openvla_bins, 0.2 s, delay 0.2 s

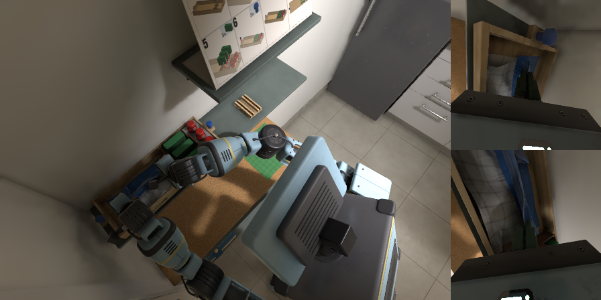R -228 80 918, -55 8 83, -57 -77 -30, 2. L -351 193 869, -53 6 85, -58 -76 -31, 3. Base. Camera 1978, -4 -44 -90

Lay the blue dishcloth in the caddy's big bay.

128 128 128 128 128 128 7 128 128 128 128 128 128 12 128 128 128
